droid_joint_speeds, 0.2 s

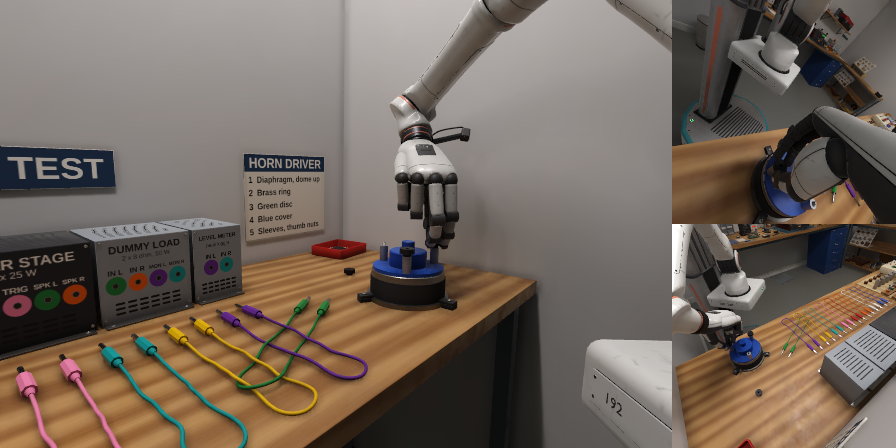R joints 69 36 80 -32 124 155, 261 -452 914, -2 0 -100, -3 100 0, 16, tips 20 47 176, 34 85 178, 9 85 177, -15 61 80, -31 59 72. Torso joints 465. Base. Camera 422 260 1038, 4 -99 -14, -100 -4 0

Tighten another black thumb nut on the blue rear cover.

[0.16, -0.07, 0.11, 0.52, -0.30, 0.72, 0.99, 0.005, 0.000, 0.000, 0.000, 0.000, 0.000, 0.000, 0.000, 0.000, 0.000, 0.000, 0.000, 0.000, 0.000, 0.000, 0.000, 0.000, 0.000, 0.00]
